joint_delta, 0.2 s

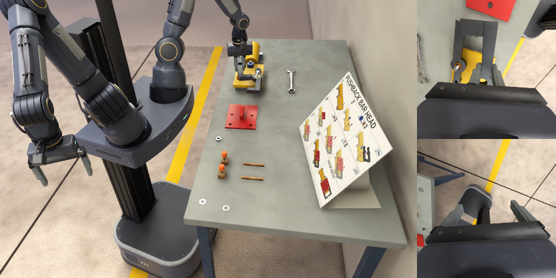R joints 26 -27 -35 126 -29 61 0, 98 -450 1075, 0 0 -100, -76 -65 0, 110. L joints 24 14 -29 119 -10 34 -108, 255 465 956, 0 -1 -100, -89 -45 0, 23. Torso joints 591. Base. Camera 750 -823 1712, -36 67 -65, 90 42 -7

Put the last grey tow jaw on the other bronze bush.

R500501499500500499500500 L560507521510504469357477
